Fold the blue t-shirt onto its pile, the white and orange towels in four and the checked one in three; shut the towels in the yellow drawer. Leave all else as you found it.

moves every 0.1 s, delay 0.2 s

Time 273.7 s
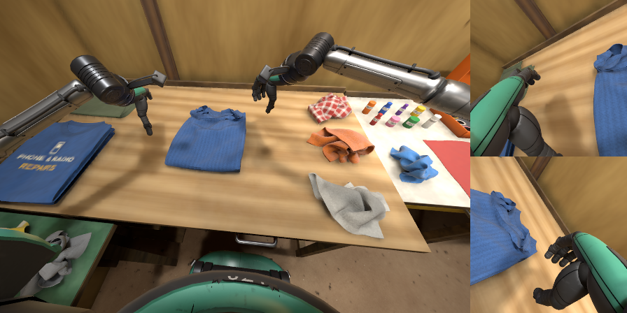C553 R521582364495599509452490587052t515513624i521580625m504580625r487581621l472582609e598538281 L430584353497600509531510406096t515537606i521370607m503370608r487369605l469375584e382555263 E506546

R515497494500502500500 L520506502499486499500
R516496493500503500500 L522507502499485499500
R517496493499503500500 L522507503499484499500
R518496493499503500500 L522507502499484499500e527512524
R517496493500503500500 L522507502499484500500
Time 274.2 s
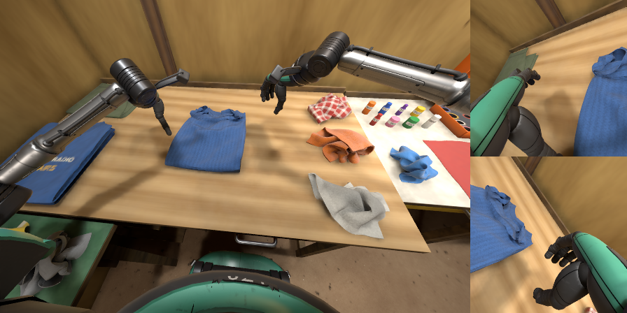C553 R528580361495599509457490590052t515513624i521580625m504580625r487581621l472582609e603537277 L439588354497600507553507416096t515537606i521370607m503370608r487369605l469375583e391564272 E506546

R517496493500503500500 L522507502499485500500
R517495493500503500500 L523507502499485499500e528505519
R517496493500503500500 L523508502499485499500e518484523
R517496493500503500500 L523507502499484499500e511464528
R517496492 L520507502499484499500e511459527
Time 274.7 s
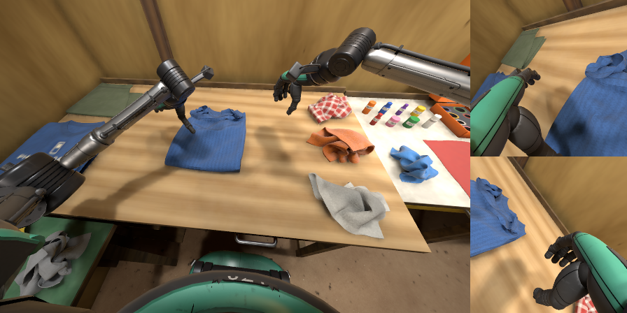C553 R538578357496599509462490592052t515513624i521580625m504580625r487581621l472582609e609536271 L451592355497600504575505435096t515537606i521370607m503370608r487369605l469375583e406569284 E506546

R517496493499502499500 L520507503499484498500e517465524
R517496493500503499500 L521507503499484498500e522472521
R517496493500504500500 L521507502499484499500e526478518
R516495493500503500500 L521507502499484499500e528483515
R515495494500502500500 L520506502499486499500e527487512
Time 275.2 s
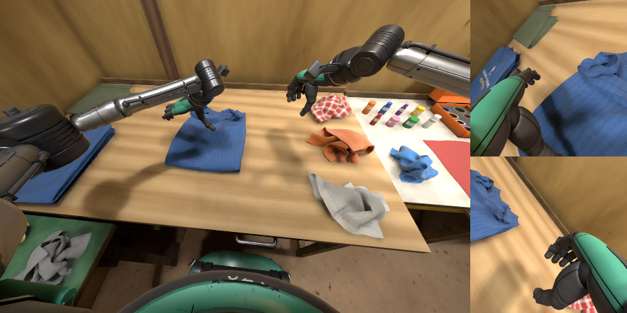C553 R547576353497600509466490594052t515513624i521580625m504580625r487581621l472582609e615535264 L463596357498600502592502460096t515537606i521370607m503370608r487369605l469375583e415551297 E506546

R514497494500502500500 L517505502499488499500e524492509
R510498496500502500500 L513504501499491499500e518495506
R506498497 L508503500500494499500e512497504
L504501500
L501499500500499500500
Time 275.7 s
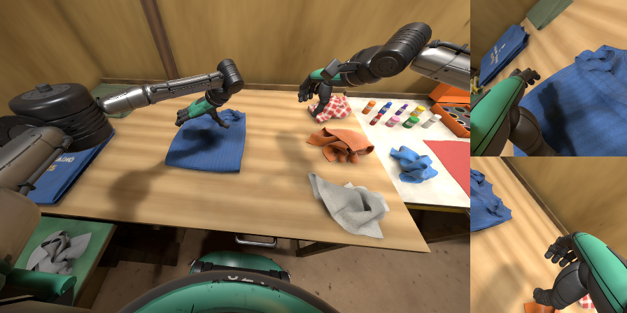C553 R554575351497599510470490595052t515513624i521580625m504580625r487581621l472582609e618535258 L472599357500600500598500482096t515537606i521370607m503370608r487369605l469375583e428545303 E506546

R500500500
L500500500
hold
L500503500
L500507500e500498500
L500512500e501495501
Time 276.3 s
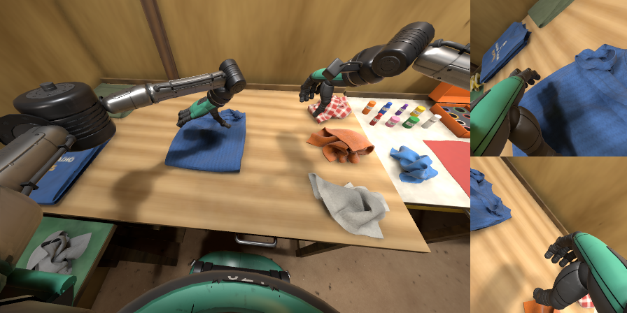C553 R555575351497600510470490595052t515513624i521580625m504580625r487581621l472582609e619534258 L473599358500600500599500483096t515537606i521370607m503370608r487369605l469375583e430545304 E506546

L500516499e502495501
L500520499e503498501
L500521500e504503500
L499521500500500501500e505507500
L500519500
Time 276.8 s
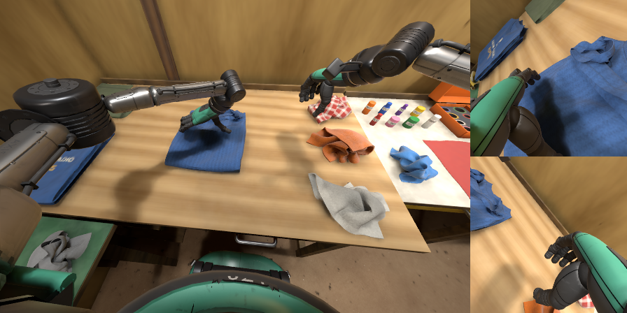C553 R554574351497600510470490595052t515513624i521580625m504580625r487581621l472582609e619534258 L473607357500600500599500483096t515537606i521370607m503370608r487369605l469375583e431544304 E506546

L500514499
L500508500
L500504500
L500502499m501500500
Lt501499500i500501500
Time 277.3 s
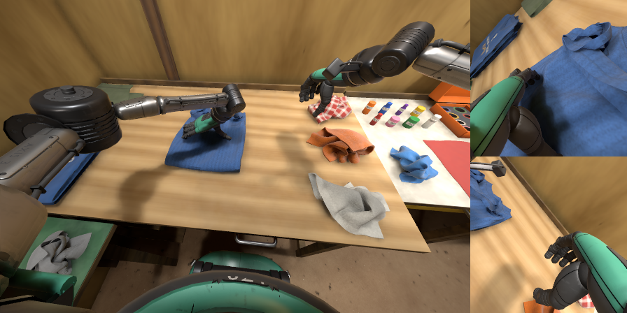C553 R554574351497600510470490595052t515513624i521580625m504580625r487581621l472582609e619534258 L473615358499600500599501483096t515537606i521370607m503370608r487369605l469375583e433547304 E506546

hold
hold
L500502500500502500500t500499501
L500501500500504500500
L500501499500506500500t500499502
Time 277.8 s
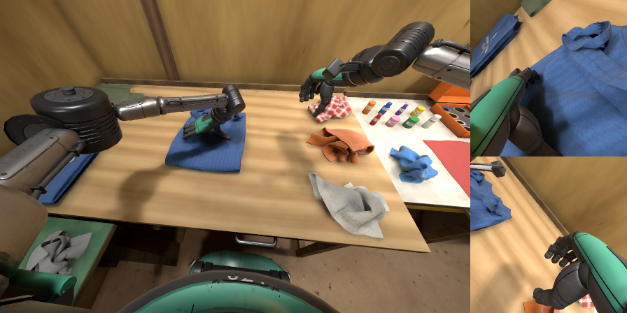C553 R555574351497600510470490595052t515513624i521580625m504580625r487581621l472582609e619535258 L473615358499600500599501483096t515537605i521370606m504369608r487369605l469375583e433547304 E506546

L499502499500509500500i501501501
L499501499500511500500t499498502
L499501498499512501500
L499502498499512501500t497498501
L499502499500513500500
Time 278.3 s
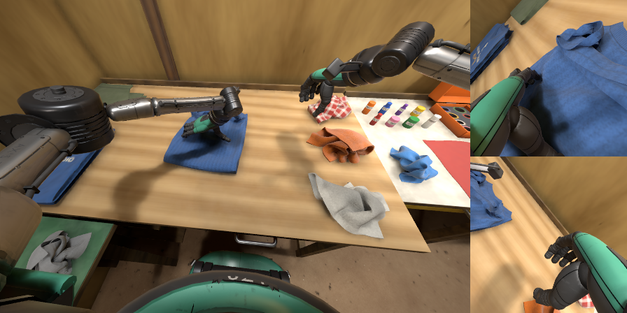C553 R554574351497600510470490595052t515513624i521580625m504580625r487581621l472582609e619535258 L472615358499600501595501470096t517537606i521370607m504369608r487369605l469375583e429546303 E506546

L499501498500513500500t497498501m501501501
L499501498500513500500t497498501i500501501
L499502498500513500500
L499502499500513500500e491494498
L499502499500512501500
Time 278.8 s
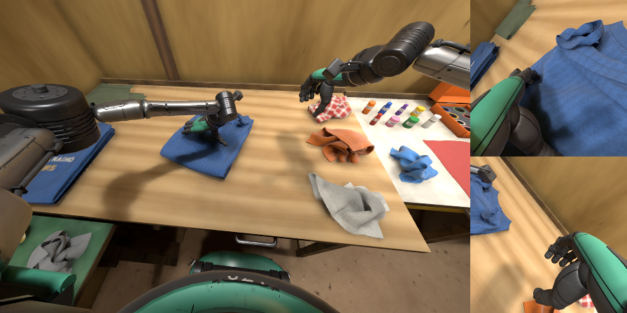C553 R555574351497600510470490595052t515513624i521580625m504580625r487581621l472582609e619534258 L472615357500600501586501449096t515536606i521370607m504370608r487369605l469375583e424545302 E506546

L499501498500512500500
L499502498499513500500
L499502499500513500500t499499502i501501501
L499502499500513500500
L499502498500513500500
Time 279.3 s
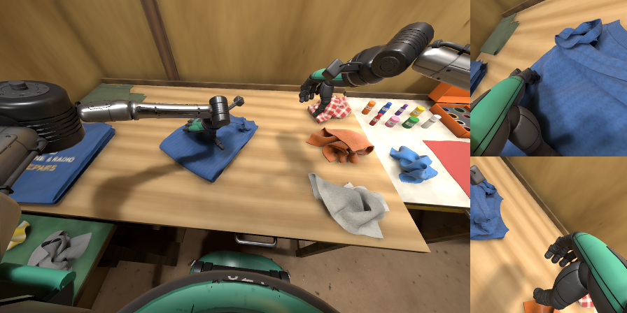C553 R555575351497600510470490595052t515513624i521580625m504580625r487581621l472582609e619535258 L472615357499600501573501432096t515536606i521370607m504370608r487369605l469375583e419543301 E506546

L499502498500513500500
L499502498500513500500
L498502498500512500500
L498502499500510500500t497499501
L499502499500508500500i500501500
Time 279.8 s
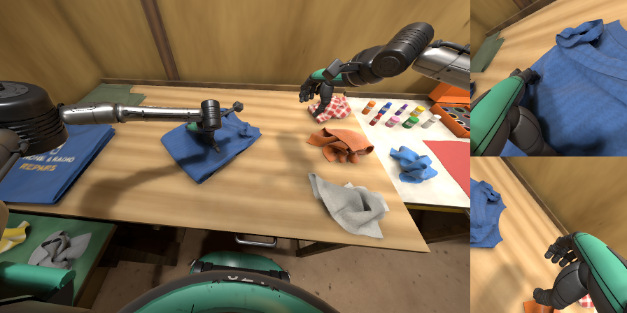C553 R554575351497599510470490595052t515513624i521580625m504580625r487581621l472582609e619535258 L472615356500600501557501418096t516536607i521370607m504370608r487369605l469375583e413542299 E506546

L500502499500506501500
Lt497499500m500499500
Lm500499500
Lm500500499
Lm500501500
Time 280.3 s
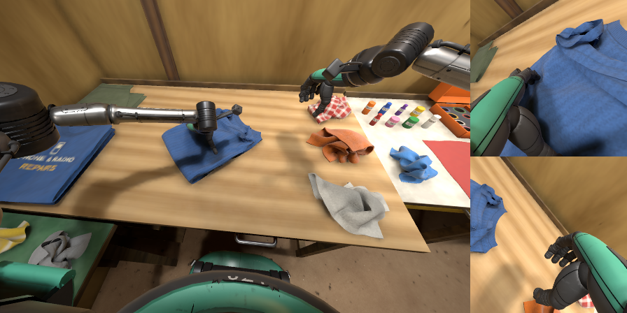C553 R555575351497600510470490595052t515513624i521580625m504580625r487581621l472582609e619535258 L471615356499600501549501413096t515536606i521371607m504369608r487369605l469375583e410541297 E506546

Li501500500
Lt499499501
L499502499500502500500e499497500
L499502498500504500500
L499502498500507500500t499499501
L500502497500510500500i501500501m501500501
L500502496500513500500
L499502495500515500500
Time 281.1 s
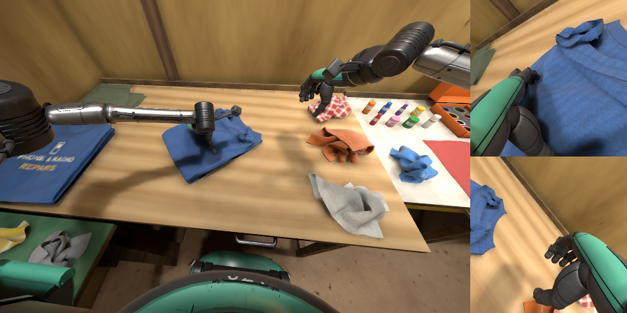C553 R554574351497600510470490595052t515513624i521580625m504580625r487581621l472582609e619534258 L471615356500600501544501410096t515536606i521370606m504370608r487369605l469375583e409540297 E506546

L499502495500516500500
L500502495500515500500i500501501
L500502495500515500500m501502501
L500502496500515500500i500502501e490495493
L499502496500515500500
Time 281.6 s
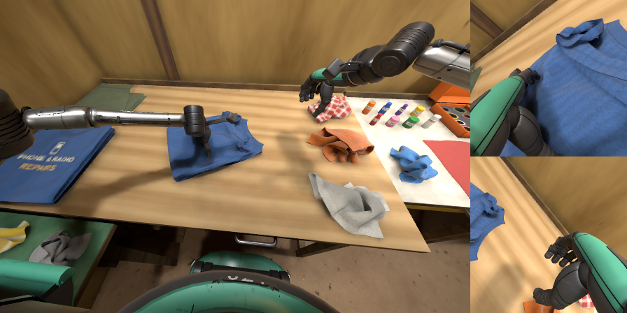C553 R555574351497599510470490595052t515513624i521580625m504580625r487581621l472582609e619535258 L471615354500600501521501402096t515536606i521369607m504369608r487369605l469375583e403539293 E506546

L499502495499516500500
L499502495499516500500m501501500
L500502495500515500500
L500502495500515500500
L499502496500515500500
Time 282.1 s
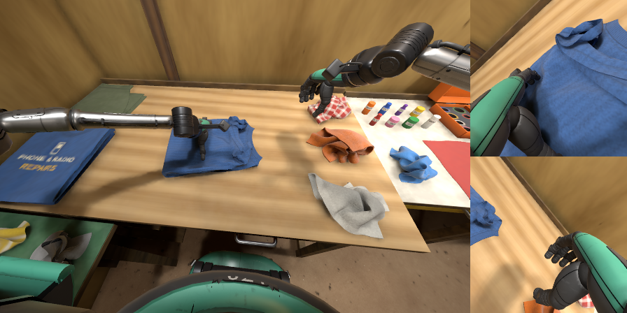C553 R555575351497600510470490595052t515513624i521580625m504580625r487581621l472582609e619535258 L471615352500600501494501400096t515536606i521370607m504370608r487369605l469375583e398537289 E506546

L499502496500515500500
L499502495500515500500
L500502495500515500500i501500500
L500502496499515499500e495494496
L499502496499516499500t498499501
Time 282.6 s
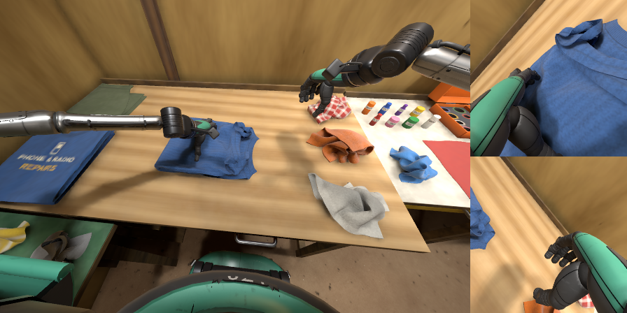C553 R555575351497599510470490595052t515513624i521580625m504580625r487581621l472582609e619535258 L471615350500600502469502405096t515536606i521371607m504370608r487369605l469375583e394537286 E506546

L499502496500516500500
L499501496500515500500
L499502495500515500500m500501501
L499502495500515500500
L499502495500515500500
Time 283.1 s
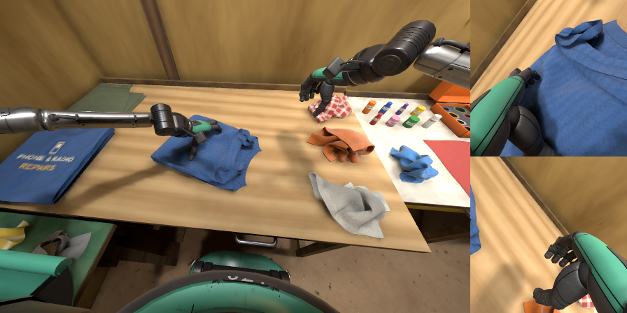C553 R554574351497599510470490595052t515513624i521580625m504580625r487581621l472582609e619534258 L471615348501600501444501417096t515536606i521370607m504370608r487369605l469375583e392533284 E506546

L499502496500515500500t498499500
L499502496500515500500m501501501
L500502496499515500500i500501500
L500502496499515500500e502498502
L501501495500516500500t499499501
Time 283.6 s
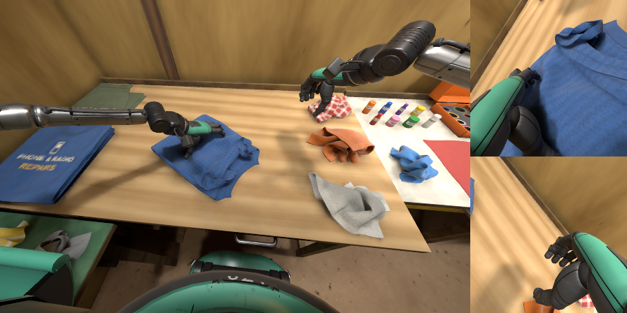C553 R554574351497599510470490595052t515513624i521580625m504580625r487581621l472582609e619534258 L471615346501600501425501434096t515536606i521370607m504370608r487369605l469375583e392531283 E506546

L500502495500516500500
L499502495500515500500i501501501
L499502495500515500500
L500502495499515500500t500499501
L500502496499516500500
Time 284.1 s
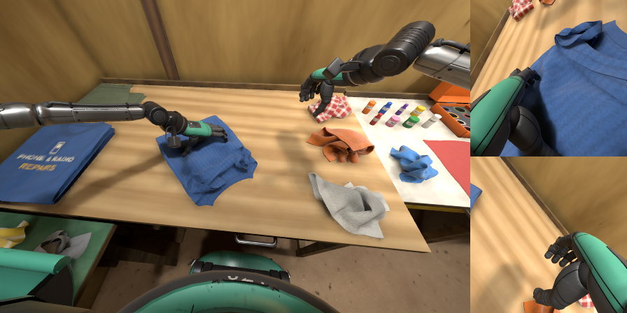C553 R554574351497600510470490595052t515513624i521580625m504580625r487581621l472582609e619534258 L471615344501600501410501456096t514536606i521371607m504370608r487369605l469375583e392533283 E506546

L500502496500516500500i500500501
L500502495500515500500
L500502495499515500500
L500502495499516500500
L500502495500516500500t499500500e506503505
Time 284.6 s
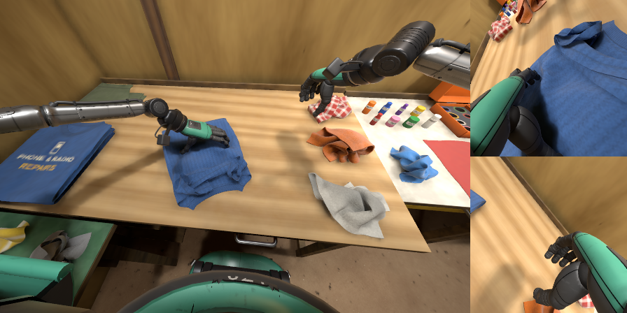C553 R554574351497600510470490595052t515513624i521580625m504580625r487581621l472582609e619534258 L471615342501600501402501482096t515536606i521370607m504370608r487369605l469375583e392537284 E506546

L500502496500515500500e506502505
L500502496499514500500e506503505
L500502496499513500500i501500500e506504506
L500502497500511500500e505502504
L500502498500508500500
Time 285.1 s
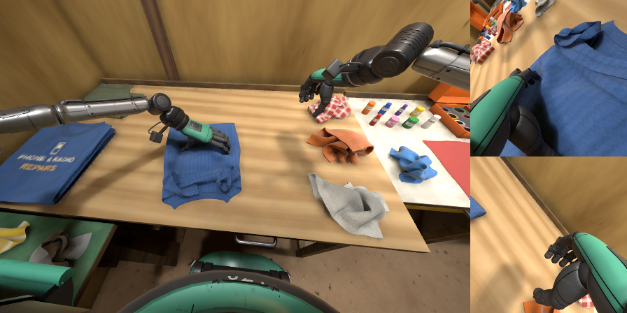C553 R555575351497600510470490595052t515513624i521580625m504580625r487581621l472582609e619535258 L472616340501600500400501507096t515537606i521370607m504370608r487369605l469375583e395539287 E506546

hold
Li501501500m501500500
hold
Lt498499501
hold
L499500499
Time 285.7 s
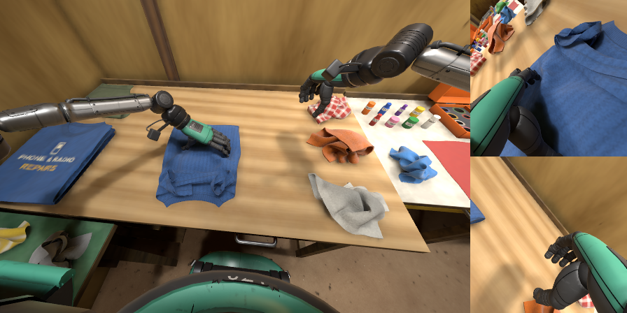C553 R555575351497600510470490595052t515513624i521580625m504580625r487581621l472582609e619535258 L472616339501600500402501518096t515537606i521370607m504370608r487369605l469375583e397540288 E506546

L499498499
L499494500
L499488501
L499483502
L499480503t501500500i499499500m499500500
L498480503500499500500
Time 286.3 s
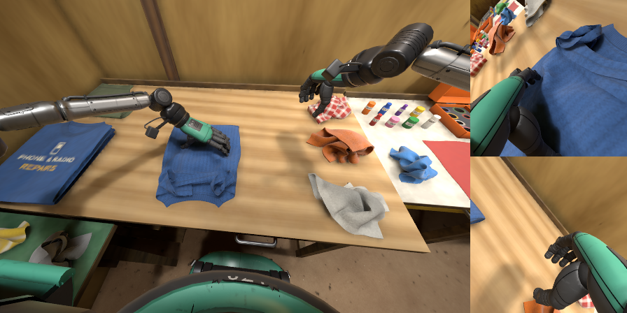C553 R555575351497600510470490595052t515513624i521580625m504580625r487581621l472582609e619535258 L471613339501600500402501518096t514536607i522371607m505370608r487369605l469375583e396539287 E506546

L495484505500494500500
L493488507500489500500
L492491508500485500500e492492493
L491493509500483500500
L490495509500483500500
